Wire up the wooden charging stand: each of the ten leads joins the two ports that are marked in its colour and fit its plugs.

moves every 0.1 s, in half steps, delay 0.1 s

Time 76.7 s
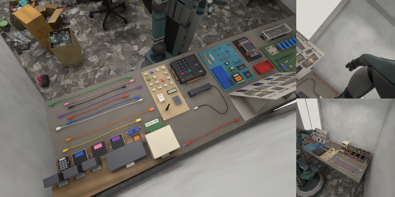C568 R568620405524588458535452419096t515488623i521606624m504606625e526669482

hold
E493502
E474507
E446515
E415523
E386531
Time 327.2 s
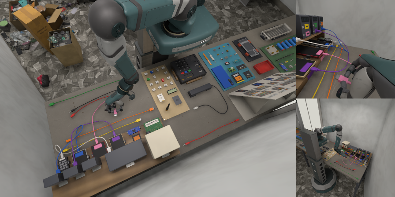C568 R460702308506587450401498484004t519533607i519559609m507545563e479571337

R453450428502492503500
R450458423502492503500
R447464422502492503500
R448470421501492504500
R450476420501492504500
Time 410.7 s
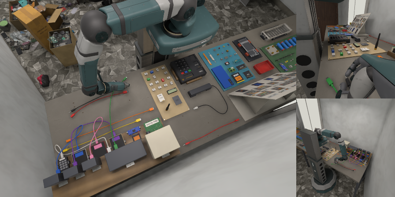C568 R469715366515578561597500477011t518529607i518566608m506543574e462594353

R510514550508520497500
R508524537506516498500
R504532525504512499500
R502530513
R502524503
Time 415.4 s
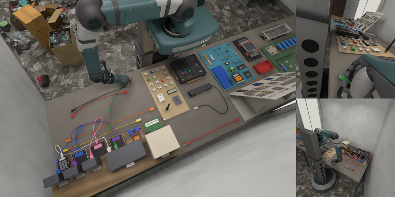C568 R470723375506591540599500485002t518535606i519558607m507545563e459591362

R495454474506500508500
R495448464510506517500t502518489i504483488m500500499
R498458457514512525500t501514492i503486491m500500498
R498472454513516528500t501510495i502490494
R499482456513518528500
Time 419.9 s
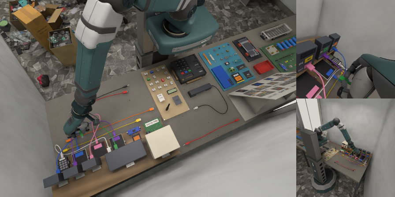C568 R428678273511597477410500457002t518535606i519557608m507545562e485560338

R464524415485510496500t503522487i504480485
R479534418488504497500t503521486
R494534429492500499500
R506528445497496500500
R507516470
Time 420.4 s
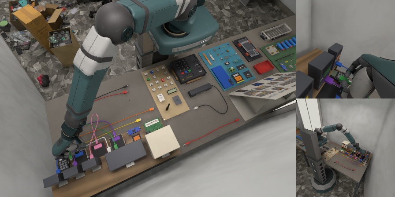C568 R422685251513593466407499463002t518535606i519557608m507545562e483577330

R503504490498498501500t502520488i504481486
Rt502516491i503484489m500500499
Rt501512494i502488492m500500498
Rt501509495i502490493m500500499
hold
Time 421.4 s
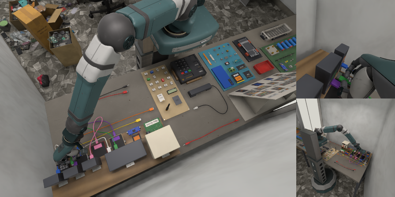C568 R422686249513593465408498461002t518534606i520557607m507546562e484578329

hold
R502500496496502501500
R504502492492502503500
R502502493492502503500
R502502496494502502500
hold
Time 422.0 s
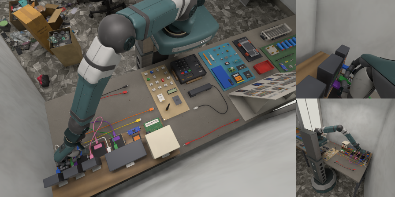C568 R423687247510591460407494463002t518534606i520557607m507546562e484579329

R502500499
hold
hold
hold
hold
Rt502510495i501491494m500500501
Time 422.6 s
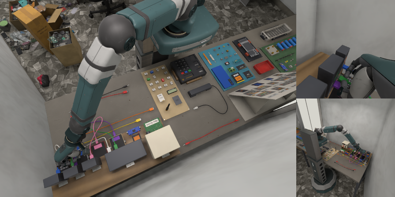C568 R423687247510591460407494463002t518534606i520557607m507546562e484579329

hold
hold
hold
hold
hold
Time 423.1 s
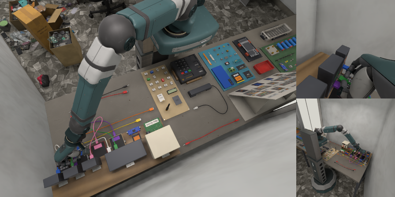C568 R423687247510591460407494463002t519534606i519557607m507546563e484579329

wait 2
R502500499
hold
R502500496
hold
R502500496500500500500t502511494i502490494
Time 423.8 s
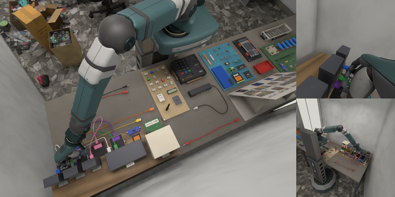C568 R423687247511591460407494463002t519534606i519557607m507546563e484579328

Rt502514493i502488493
Rt502516492i502486491
Rt503518490i502484489
Rt503520488i504482488
R499500498t503522486i505481486
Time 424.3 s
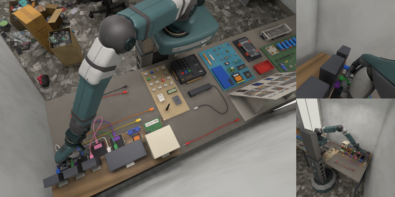C568 R423687247511591460407494463002t519534607i518557607m507546563e484579328

hold
Rt503523485i505480485
hold
hold
hold
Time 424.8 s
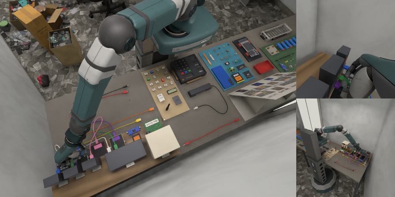C568 R423687247511591460407495463002t519535607i518557607m507546563e484579328

hold
R500500500
hold
R501500502
hold
R502500499
hold
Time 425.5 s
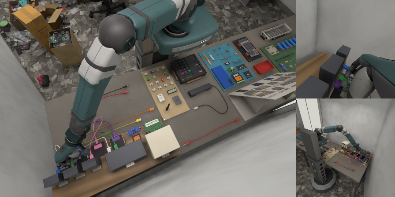C568 R424687247511591460407495463002t520535607i518557608m507546563e484579328

R502500496
R501500494
R501500494500500500500
hold
hold
hold
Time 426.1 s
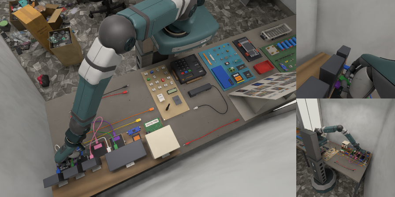C568 R424687247511591460407495463002t520535607i518557607m507546563e484579328

hold
hold
R498500497
hold
R496498495
R498498494
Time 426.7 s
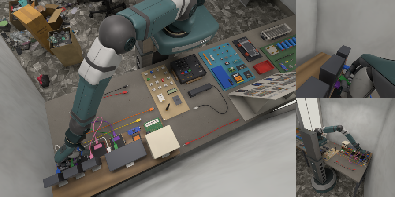C568 R423687246511591460407495463002t519535607i518557607m507546563e484580328

R498500494
hold
hold
hold
hold
hold
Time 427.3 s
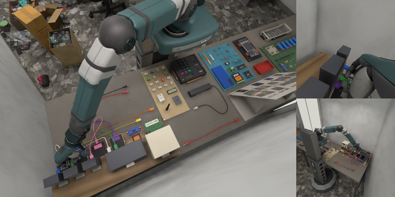C568 R423687246511591460407495463002t519535607i518557607m507546563e484580328

R499500496
R499500498
R498500501
R498500504
R499500506
R499500506t501522485i504481487
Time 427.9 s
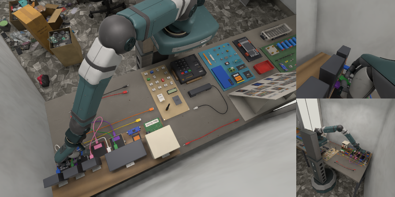C568 R423687247511591460407494463002t520535607i518557608m507546563e484579328

Rt501518488i504484490m500500499
R498498501t500515491i503487493
Rt500512494i502490495
R498500501500500500500
hold
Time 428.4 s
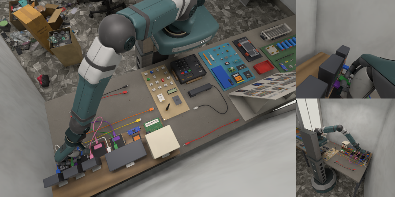C568 R423686247510591460407495463002t520535607i518557608m507546562e484579329

hold
hold
R502498499
R502498496
hold
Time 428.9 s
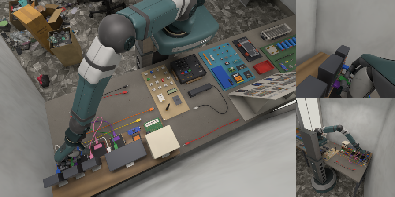C568 R423686247511591460407495463001t520535607i519557608m507546562e484579328

R502500496
hold
R502500496t500512492i502488493m500500501
Rt501515491i503486492
R500502497500500500500t501517489i503484490
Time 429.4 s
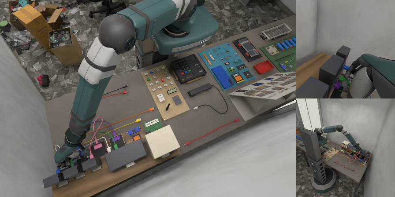C568 R423686247511591460407495463002t519535607i518557608m507545562e484579328

Rt502519487i504483488
Rt502521486i504481486
R502500499t503523484i505479484
hold
hold
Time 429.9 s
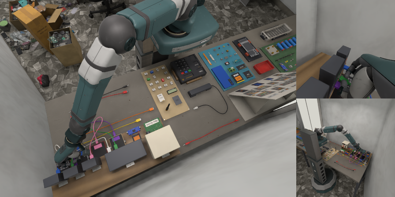C568 R424686246511591460407495463001t519535607i518557608m507546563e484579328

hold
hold
hold
hold
hold
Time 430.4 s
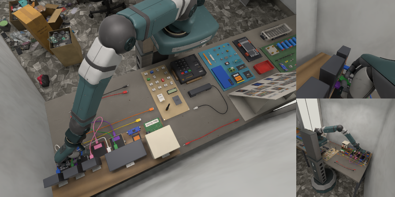C568 R424686246511591460407495463001t519535607i518557608m507546563e484579328

hold
R500500497504496502500
R500500497505494504500
R500500497505494504500
R500498497505494504500
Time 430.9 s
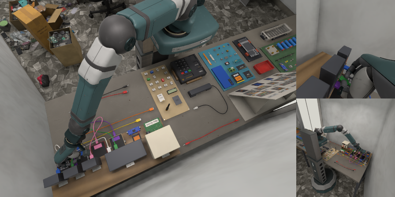C568 R423686246510592463409494460001t519535607i518557608m507546563e484579328

R499498496505492504500
R501498494505494504500
R501500494504496502500
hold
hold
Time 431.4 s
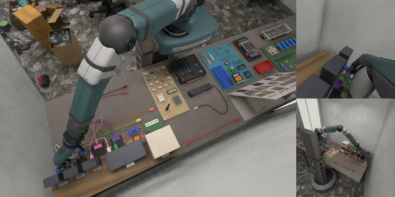C568 R423686246510594467410494456002t518535607i518557608m507546563e484580328

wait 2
R500500497500498503500
R502500496498498504500
R502502496496498505500
R502502496498498507500
R502500496498496507500
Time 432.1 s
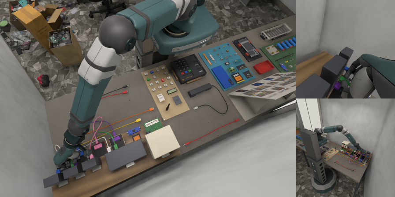C568 R423686246508593465411490455002t518535607i518557608m507546563e485579328

R502500496498498507500
hold
hold
hold
hold
hold
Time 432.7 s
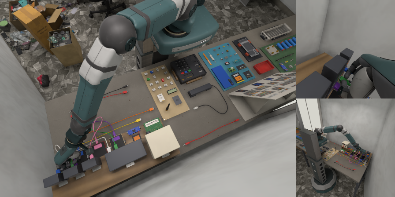C568 R423686246505593464412487454001t519535607i518557608m507546563e485579328

hold
hold
R501502494503498500500
hold
R500502493
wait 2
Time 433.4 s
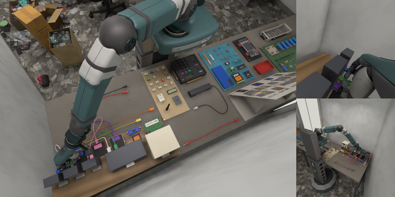C568 R423686246506593465413488453001t519535607i518557608m507546563e485580328

R501500494500498503500
R502500496499498506500
R502502496498498507500
R501502494498498507500
R501502494498498507500
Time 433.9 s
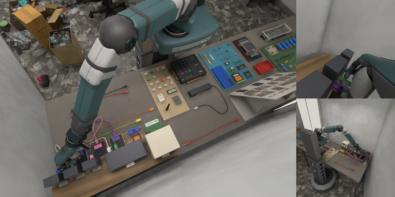C568 R423686246503593463414484452001t519535607i518557608m507546563e485580328

R501502494498498507500
R502502493498498504500
hold
hold
R501500494503498498500
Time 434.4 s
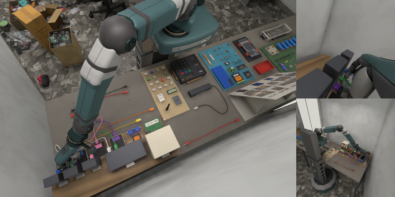C568 R423686246501593462415481451001t519535607i518557608m507546563e485580328

R501498494508498497500
R501498494509498496500
R501498494508498494500
R502498493508498494500
R502498493508498494500
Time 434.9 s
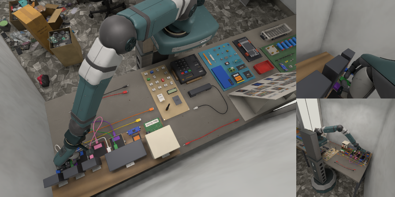C568 R423686246506595469414489450001t519535607i518557608m507546563e485579328

hold
hold
R504500495502500499500
hold
hold
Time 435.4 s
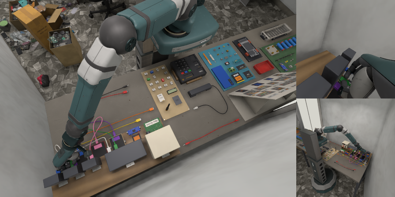C568 R423685246508596472414492449001t518535607i518557608m507546563e485579328

R502502493
R502504493
R504504492
hold
hold
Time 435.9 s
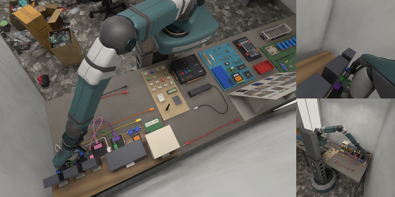C568 R423686245508595471414492449001t518535607i518557608m507546563e485580328

R504504492500500497500
R504504495502504493500
R502502496504504492500
R502502499504506492500
R502500499503506490500
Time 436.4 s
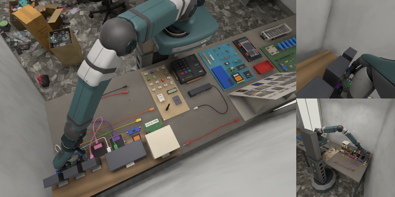C568 R424686245513595473412498452001t519535607i518557608m507546563e485581327

R502500499503506490500t502523482i505479485
hold
hold
R496498518502502499500
R492496539503504500500
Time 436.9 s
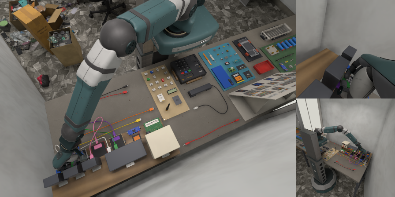C568 R424686246516595474411503455001t519535607i518557608m507546563e484580328

R491488562501504502500t501520485i504482488m500500499
R498482577502502503500t500516489i503486492m500500498
R512478589505500504500t499513491i502489494
R524478595508496504500t500515490i503487492m500500499
R538490594509494506500t500517488i503485490m500500501
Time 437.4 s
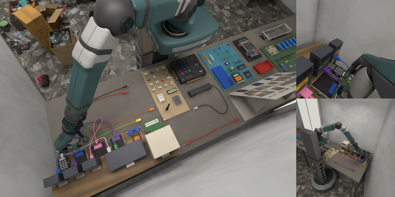C568 R425681267512597477410501456001t519535607i518557609m507546561e484565336

R550506593509492506500t501519487i504482488
R559516588509492506500t502521485i505480486
R561522584508492504500t502523483i504479484
R562526583508492504500
R561532582509490506500
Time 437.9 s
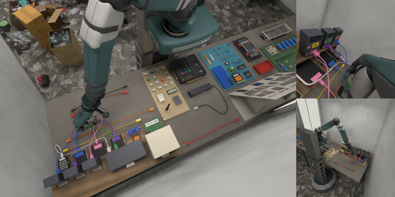C568 R441685291508599485414499450001t518536607i519558609m507546562e486554342

R561542574509490506500t502519487i504481487
R560554567508490504500t502516489i503484489
R558564561510488503500t501512492i502488492m500500499
R556572555510488503500t501511493i502489493
R553576550508488504500m500499500
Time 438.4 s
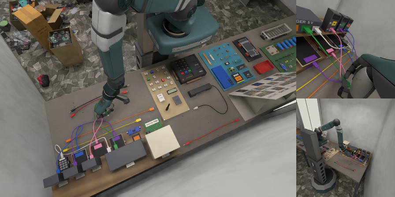C568 R457701310505600494419500441001t518535607i518557609m507546561e483561340

R549576546506490505500m500500501
R539574536504492502500
R525568524501496502500
R514554512501498502500
R508538507
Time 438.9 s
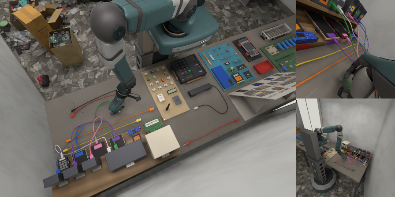C568 R465719318502600497423500436001t518535607i518557609m507545562e477579335

R504520502
hold
Rt502513493i503488493
Rt502515491i503486491
Rt502517490i502484490
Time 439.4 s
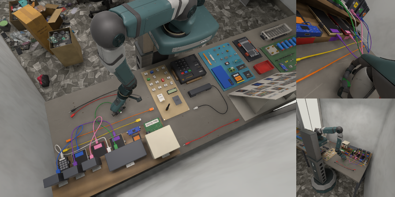C568 R466722319502600497423500436001t518535606i524556608m507545562e477582334

Rt503519488i498483488
Rt504521486i502481486
Rt505523484i504479484
Rt504517490i503484490
Rt501505498i501495498
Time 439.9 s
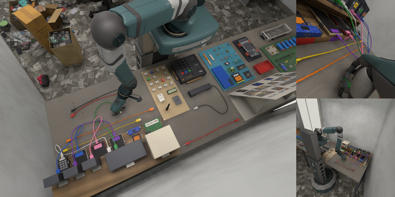C568 R466722318502600497423500436001t516535607i519557609m507545562e477582334

Rt500499500i500501500
Rt500496500i500504500
Rt500494500i499507500m500500501
Rt500491500i499510499m500499505
Rt501495500i499506499m500498507
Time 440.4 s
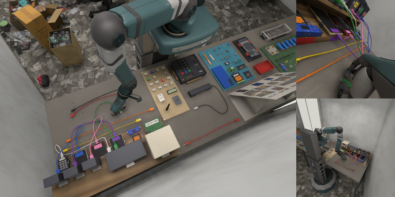C568 R466722319502600497423500436010t516530606i518563608m507545564e477582334

Rt501498500m500498507
R500500500m500499507
hold
hold
Rm500500502
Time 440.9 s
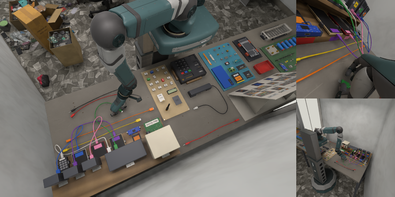C568 R466722319502600497423500436012t517528606i518566608m507543574e477582334

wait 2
R500500503504492505500t500501500
R499500506509482508500t500503499i500497499m500500499
R499500506512478513500t501507498i501494498m500500497
R499500506512476513500t501510496i501491496
R499500506512478513500t500499501i500501501m500500501
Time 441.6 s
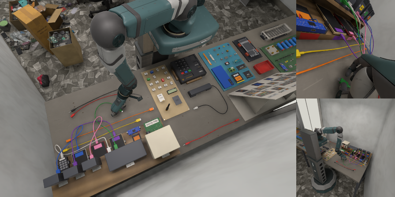C568 R465722320495600504432499427006t518531605i518563606m507543573e477582334

R499502506511480512500i499504502
R499504506509486508500
R500506503504492505500
R501506502502496503500
hold
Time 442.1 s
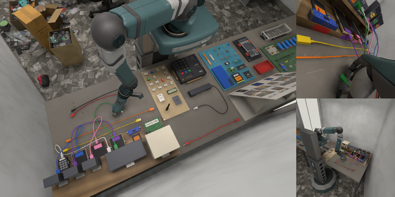C568 R465723321486599510443500418010t518529607i518565607m507543574e477583334

hold
R500502500t500499500
Rt500505500i500496501
R500500500
Ri500496501
Ri501495500
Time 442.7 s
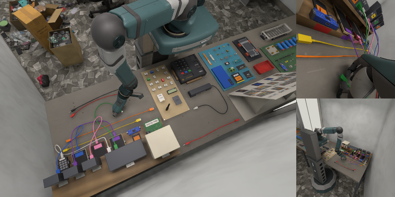C568 R465723321485598510444500417004t518534607i518562608m507543574e477583334

R501500502499502498500i501495500
R501500502495512494500t500501500i501495500
R498500501490522487500t500498499i500500499
R498500501489526486500t501501498i500499498m500500498
R498500501486528485500i500498498m500500497
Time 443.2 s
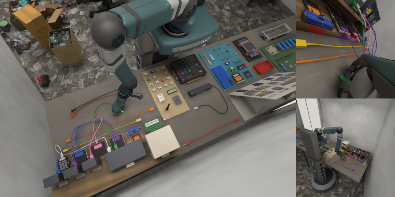C568 R465723321494600505433500426003t517533606i519558607m507543574e476582335

R500500500485530486500t500503498
R501500502485530486500t500503499i500497500m500500497
R500500503483530488500m500500497
R498500501482528489500m500500497
R500502500483528490500t500503499i500496498m500500497
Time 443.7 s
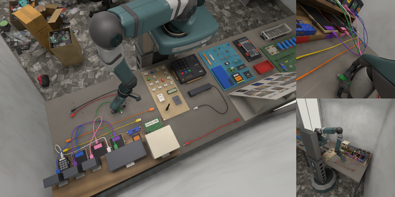C568 R466723321506599490415500447001t518534606i518558608m507543569e475584336

R501502502482528489500i501496498m500500497
R501502502480528490500t500502500i500497499
R500502503478528491500m500501499
R500502503478528494500
R501502502478526494500m500501501
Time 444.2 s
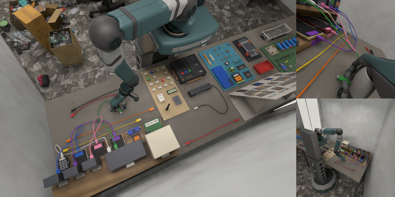C568 R466723320509595469404500472002t517534606i518557608m507544566e474588337

R501502502476526495500
R501502502475524496500
R501504502475522496500t501503499i501497498
R500506500480516497500i501496498m500500499
R500506500497502500500m500500498
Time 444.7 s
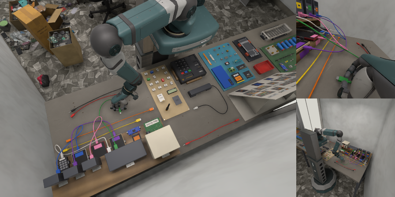C568 R466723320504585448400500492002t518534606i519557608m507544567e473595336

R499506498514488502500
R499506498520482503500
R499506498520484503500t499503499m500500499
R502506499513488500500
R502506499
